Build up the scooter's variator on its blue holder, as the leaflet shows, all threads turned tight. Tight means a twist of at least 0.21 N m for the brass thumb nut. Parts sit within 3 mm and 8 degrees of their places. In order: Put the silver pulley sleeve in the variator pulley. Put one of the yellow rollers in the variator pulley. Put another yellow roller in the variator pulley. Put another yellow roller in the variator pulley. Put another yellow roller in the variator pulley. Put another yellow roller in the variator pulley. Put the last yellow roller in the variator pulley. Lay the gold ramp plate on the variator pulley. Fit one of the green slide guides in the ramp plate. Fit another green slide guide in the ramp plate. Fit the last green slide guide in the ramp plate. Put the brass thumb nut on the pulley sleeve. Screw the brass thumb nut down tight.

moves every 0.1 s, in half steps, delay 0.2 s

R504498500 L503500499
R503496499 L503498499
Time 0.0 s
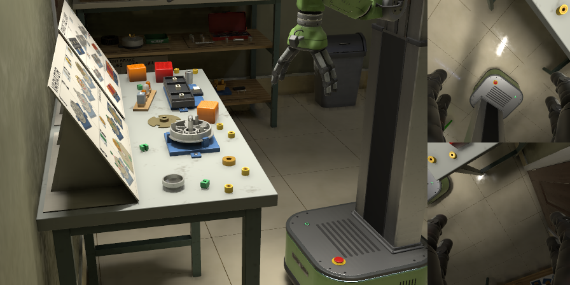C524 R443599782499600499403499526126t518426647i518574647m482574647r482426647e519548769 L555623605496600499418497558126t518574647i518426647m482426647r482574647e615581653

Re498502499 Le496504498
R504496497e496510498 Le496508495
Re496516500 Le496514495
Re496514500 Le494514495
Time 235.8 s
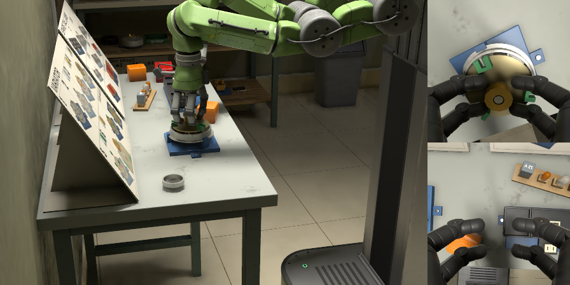C524 R479625647467594491474500597030t518477631i518523631m482523631r482477631e565598679 L484642589500600500518500598026t519521631i518479631m482479630r482521631e561587590

L502498501500376500500
L502498501500376500500
L502498501500378500500
L502500501500378500500
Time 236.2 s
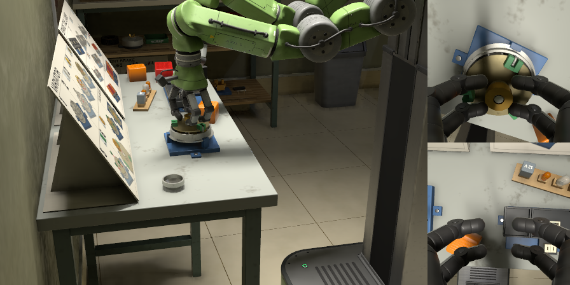C524 R479625647467594491474500597030t518477631i518523631m482523631r482477631e565598679 L484642589500600500436500577025t519521631i518480631m482479631r482520630e560591590

L502500501498378499500
L502498501498376499500t499500500
L502498501500376500500
L502498501500376500500
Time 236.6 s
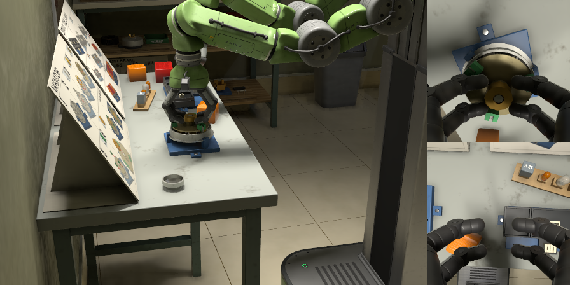C524 R479625647467594491474500597030t518477631i518523631m482523631r482477631e565598679 L484642589500600500400500501025t519521631i518480631m482479631r482520630e560594590

L502498501500378500500
L502498501500376500500
L502498501500378500500t501500500
L503498499500378500500
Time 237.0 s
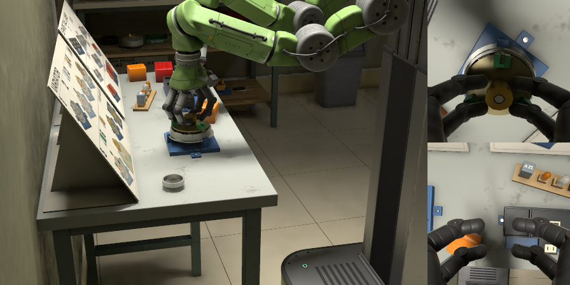C524 R479625647467594491474500597030t518477631i518523631m482523631r482477631e565598679 L484642589500600500436500423025t518521631i518480631m482480631r482520630e559596590

L503498499500376500500
L503498499500376500500
L502498501500376500500
L502498501500376500500
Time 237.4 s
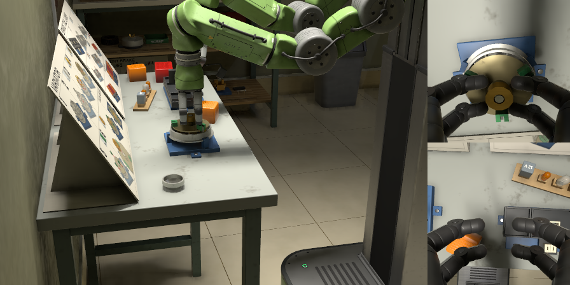C524 R479625647467594491474500597030t518477631i518523631m482523631r482477631e565598679 L484642589500600500518500402025t519521631i518480631m482480631r482520630e559598590

L502498501500378500500
L502498501500378500500
L502498501500376500500t500497500i500503500m500503500r500497500
L502498501500376500500t500495500i500505500m500505500r500495500
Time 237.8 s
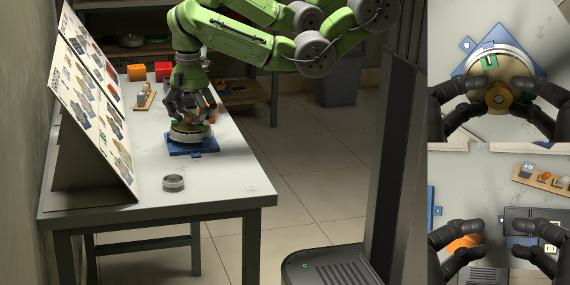C524 R479625647467594491474500597030t518477631i518523631m482523631r482477631e565598679 L484641589500600500587500451025t519521631i518480631m482480631r482520630e558600590

L503498499499386502500i500505500m500505500
L503498499500426500500t500496500i500505500m500505500r500495500
L502498501500470500500i500505500m500505500r500495500
L502498501t500497500i500505500m500505500r500495500
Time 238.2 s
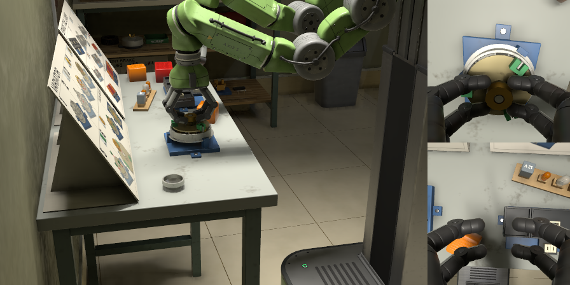C524 R479625647467594491474500597030t518477631i518523631m482523631r482477631e565598679 L484641589500600500594500534017t519516631i518484631m482484631r482517630e558601590

Lt500497500i500505500m500501500r500499500
L502498501500508500500t500496500i500501500m500499500r500501500
L504498501500546500500t500496499i500500499
L504500501500590500500t500496500
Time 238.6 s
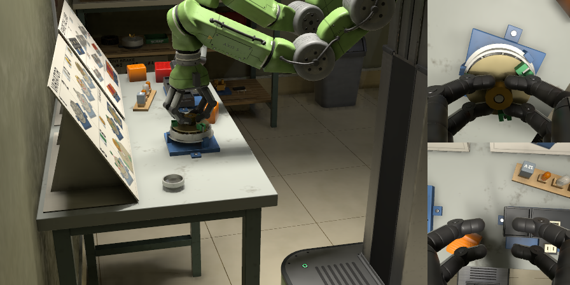C524 R479625647467594491474500597030t518477631i518523631m482523631r482477631e565598679 L484641589500600500589500546009t519513631i518488631m482487631r482513631e557601590

L503500499500612500500t500496500
L503498499500616500500t500496500
L501498498500618500500t499496500
L501498498500618500500t499501499i500501499m500502499r500498499
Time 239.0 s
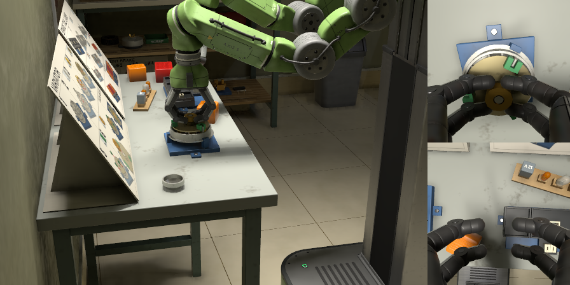C524 R479625647467594491474500597030t518477631i518523631m482523631r482477631e565598679 L484641589500600500600500496005t519509631i518488631m482486631r482515631e558601590

L501498498500618500500t500496495i500510494m500511494r500489494
L498498499500618500500t500490491i500518488m500519488r500481488
L500498500500618500500t500486489i500521485m500523484r500477484
L501496498502616501500i500520486
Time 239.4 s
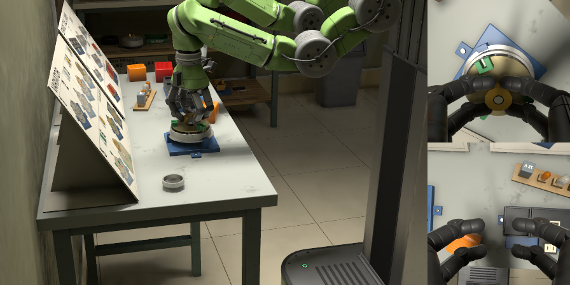C524 R479625647467594491474500597030t518477631i518523631m482523631r482477631e565598679 L484641589500600500564500423002t518508630i518490629m482486631r482514630e558599590

L499494497502616501500t500489493i500520487m500521486r500478486
L499494497499614502500
L498494499499600502500
L498494499499582502500
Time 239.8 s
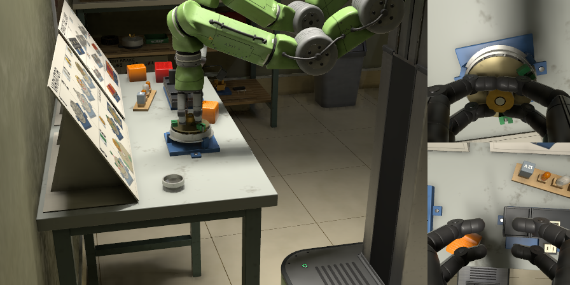C524 R479625647467594491474500597030t518477631i518523631m482523631r482477631e565598679 L484642589501600501487501401000t519503627i518492628m482490629r482512629e559598590

L498494499499572502500
L498496499499570502500i500520486
L497496501501570503500
L497496501501570503500r500478486
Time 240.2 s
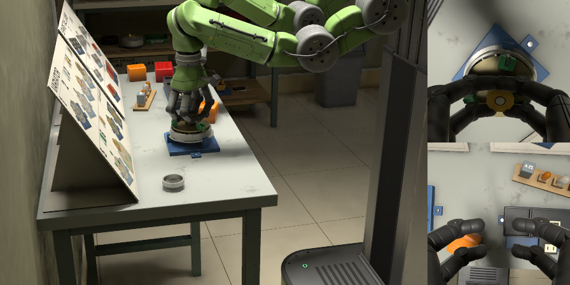C524 R479625647467594491474500597030t518477631i518523631m482523631r482477631e564598679 L484642589501600500431501428000t519502628i518492629m482491629r482512629e559596590

L497496501501570503500
L497496501499570502500
L497496503500570500500
L499496504502570501500
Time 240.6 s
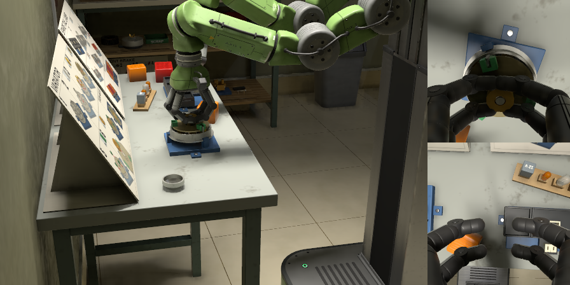C524 R479625647467594491474500597030t518477631i518523631m482523631r482477631e564598679 L484642589501600500405500470000t519502628i518492628m482491629r482512629e559595590

L499496504502570501500
L499496504502570501500
L499496504502570501500
L500496504502570501500
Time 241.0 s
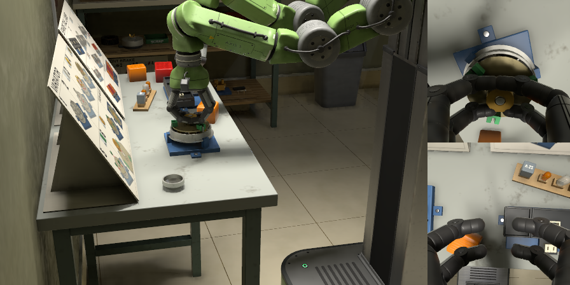C524 R479625647467594491474500597030t518477631i518523631m482523631r482477631e564598679 L484642588501600499402501519000t519502628i518492629m482491629r482512629e560593590

L500496504502570501500
L500496504502570501500
L502496505502570501500
L502496505502570501500
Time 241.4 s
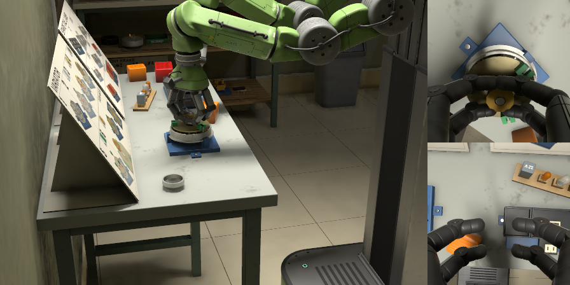C524 R479626647467594491474500597030t518477631i518523631m482523631r482477631e565598679 L484642588500600499423501564000t519502628i518492629m482491629r482512629e560592590

L502496505503570499500
L502496505503570499500
L502496505500570500500
L504496506500570500500
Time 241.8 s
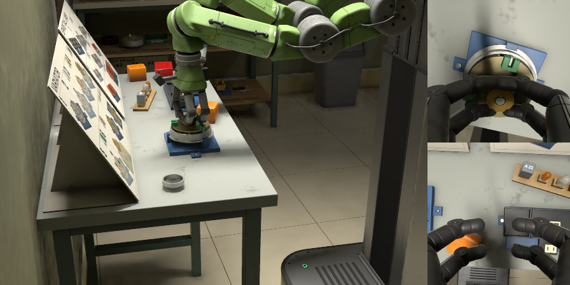C524 R479626647468594491474500597030t518477631i518523631m482523631r482477631e565598679 L483642588500600500463500593000t519502628i518492629m482491629r482512629e560590590

L504496506501570498500
L505496504503566499500
L505496504501542498500t499489492i500522486m500521485r500476485
L505496504501518498500
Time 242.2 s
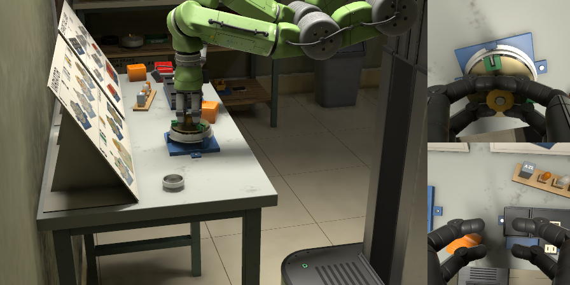C524 R479626647468594491474500597030t518477631i518523631m482523631r482477631e565598679 L483642588500600499512501599000t519502628i518492629m482491629r482512629e561588590

hold
hold
L505496504500514500500i500523485
L505496504500528500500
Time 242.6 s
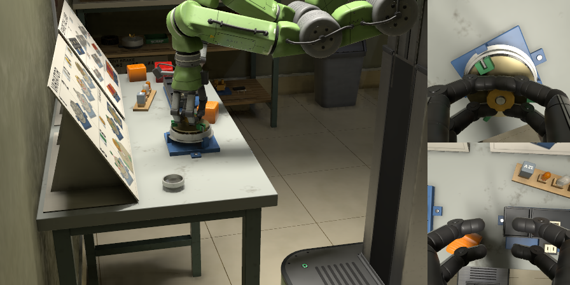C524 R479626647467594491474500597030t518477631i518523631m482523631r482477631e565598679 L483642588500600500531500595000t519501629i518491629m482492630r482512630e561587590

L505496504501536498500
L505498504501536498500
L505498504501524498500
hold
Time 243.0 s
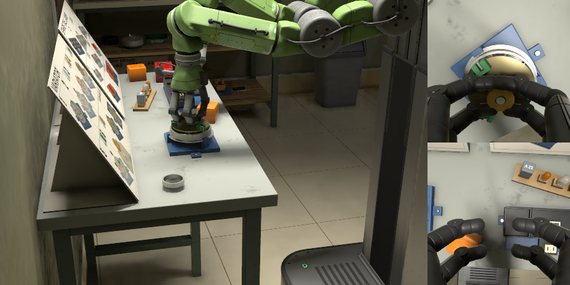C524 R479626647468594491474500597030t518477631i518523631m482523631r482477631e565598679 L483642588499600500545500589000t519501629i518491629m482492630r482512630e561587590

hold
L502498501500500500500
hold
hold
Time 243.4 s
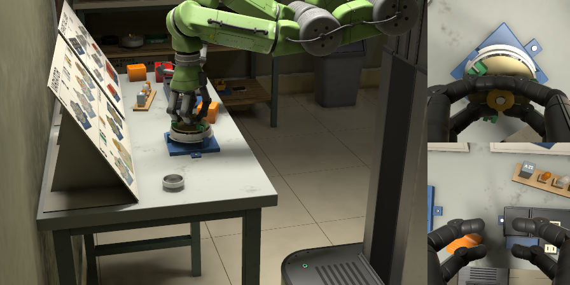C524 R479626647468594491474500597030t518477631i518523631m482523631r482477631e565598679 L483642588500600500553500585000t519501629i518492629m482493630r482512630e561586590

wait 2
Lt500495493i500517488m500515488r500481488
Lt500508501i500502497m500502496r500494496
Lt500517502i500489501m500490500r500506500
Lt500520504i500485502m500487501r500508501
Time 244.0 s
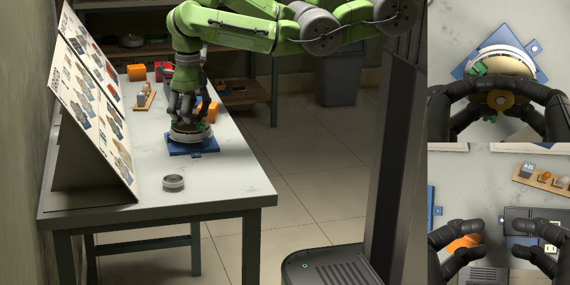C524 R479626647467594491474500597030t518477631i518523631m482523631r482477631e565598679 L483642588499600500552500585000t519501629i518492629m482492630r482513630e561586590

Lt500523505i500484503m500486502r500508501
Lt499513501i500491501m500491501r500506501
Lt499502499m500498500r500502500
Lt500497498i500496501r500499500
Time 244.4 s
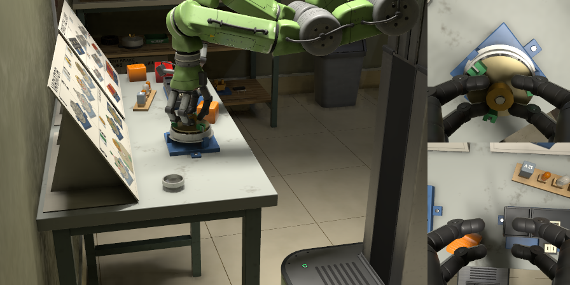C524 R479625647467594491474500597030t518477631i518523631m482523631r482477631e565598679 L483642589500600500553500585027t519524632i518481630m482480631r482521631e560586590

L501500498t500495499
hold
Lt500499500
Lt500499500i500497502
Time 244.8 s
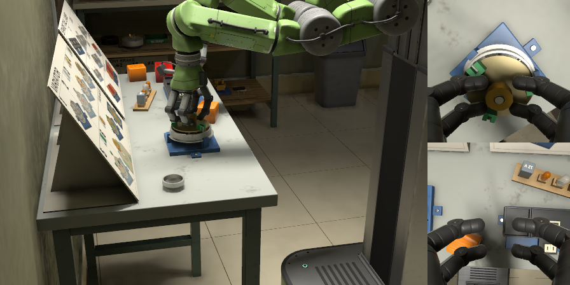C524 R479625647467594491474500597030t518477631i518523631m482523631r482477631e565598679 L483642589500600500553500585026t519522630i518480629m482479631r482521631e560586590

Li500497503
hold
hold
hold
Li500496502
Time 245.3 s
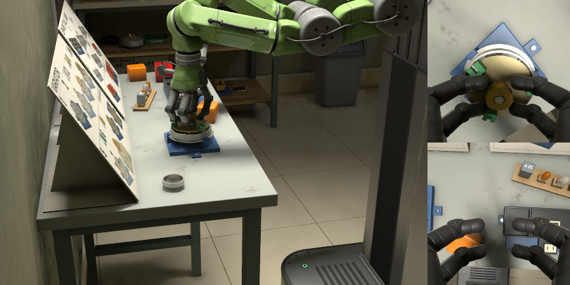C524 R479625647467594491474500597030t518477631i518523631m482523631r482477631e565598679 L483642589500600500553500585024t518520630i518480630m482479631r482521631e561586590

L502498501
L502490501
L503478499i500496502
L505460491
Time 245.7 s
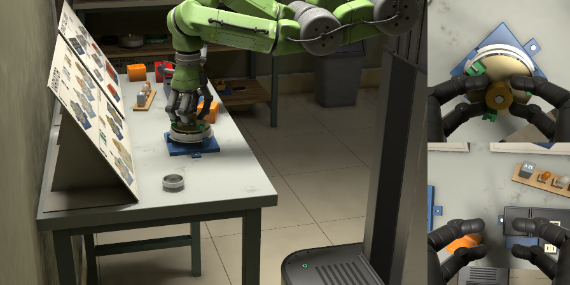C524 R479625647467594491474500597030t518477631i518523631m482523631r482477631e564598679 L484641589500600500553500585025t518520630i518480631m482479631r482521631e561586590

L508452479500496500500t500505500i500496499m500496500r500504500
L511448459500492500500t500508500i500495498m500493500r500507500
L514452441501486498500r500507500
L518460425501484498500
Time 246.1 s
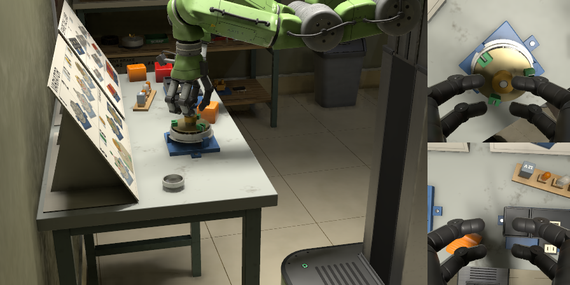C524 R479626647468594491474500597030t518477631i518523631m482523631r482477631e565598679 L484634586499600500552500586031t518523630i518475632m482477631r482522631e561584589

Re498502499 L516470425500484500500e506452472
Re498504499 L514482441498488499500e506466479
L510490463498492499500e501484487
Re498502499 L506498485e498496495
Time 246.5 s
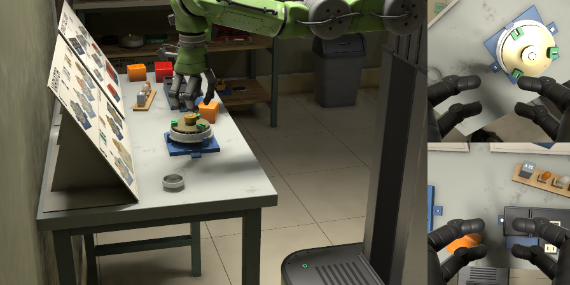C524 R479625647467594491474500597030t518477631i518523631m482523631r482477631e565599679 L487626571500600501542500591040t518528630i518472631m482472631r482528631e563575584

hold
hold
L502496501
hold
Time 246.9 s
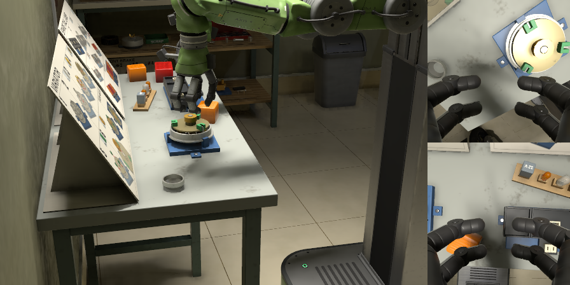C524 R479625647467594491474500597030t518477631i518523631m482523631r482477631e564599678 L488626568500600500540500592040t518528630i518472631m482472631r482528631e563573582

hold
hold
hold
hold
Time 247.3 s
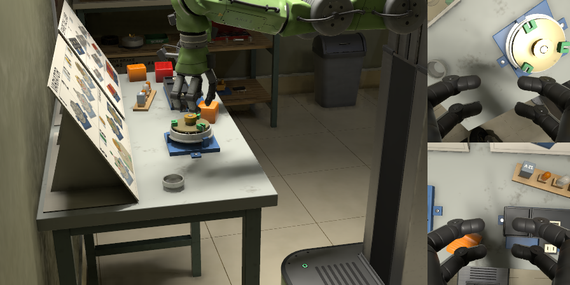C524 R479625647467594491474500597030t518477631i518523631m482523631r482477631e564599678 L488626568500600500540500592040t518528630i518472631m482472631r482528631e563573582

hold
hold
hold
hold
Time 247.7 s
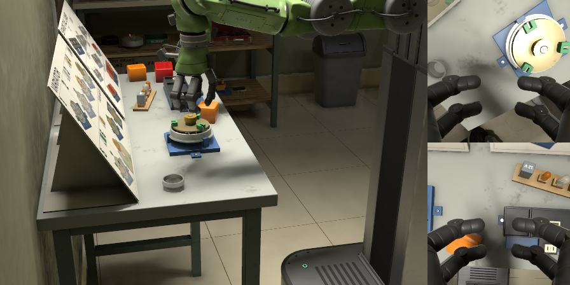C524 R479625647467594491474500597030t518477631i518523631m482523631r482477631e564599678 L488626568500600500540500592040t518528630i518472631m482472631r482528631e563573582

hold
hold
hold
hold
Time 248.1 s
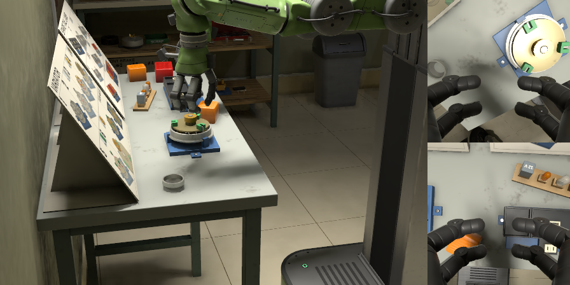C524 R479625647467594491474500597030t518477631i518523631m482523631r482477631e564599678 L488626568500600500540500592040t518528630i518472631m482472631r482528631e563573582

done
